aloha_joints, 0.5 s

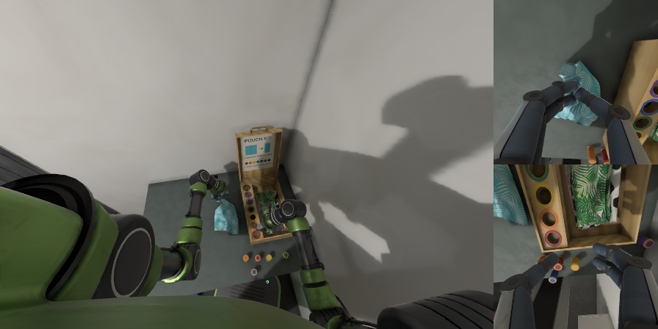R joints -22 -11 109 40 -96 95, 341 -41 172, 0 0 -100, 37 -93 0, 50, tips 0 -34 145, 12 33 147, -12 33 146. L joints 14 0 88 40 -83 94, 471 249 110, -1 0 -100, 37 -93 0, 0, tips 0 8 144, 12 -5 144, -12 -6 145. Torso joints 820. Base. Camera 103 16 1016, 56 12 -82, 22 -98 0
[0.251, -0.005, 1.531, 0.694, -1.455, 1.648, 0.00, 0.000, 0.008, 0.144, 0.012, -0.005, 0.144, -0.012, -0.006, 0.145, -0.379, -0.198, 1.904, 0.702, -1.678, 1.656, 0.40, 0.000, -0.034, 0.145, 0.012, 0.033, 0.147, -0.012, 0.033, 0.146, 0.820, 0.000, 0.000, 0.000]

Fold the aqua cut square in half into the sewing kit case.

[0.265, 0.159, 1.203, 0.713, -1.336, 1.527, 0.00, 0.000, 0.006, 0.144, 0.012, -0.004, 0.144, -0.012, -0.004, 0.144, -0.379, -0.198, 1.905, 0.702, -1.678, 1.657, 0.40, 0.000, -0.034, 0.146, 0.012, 0.033, 0.146, -0.012, 0.032, 0.147, 0.820, 0.000, 0.000, 0.000]
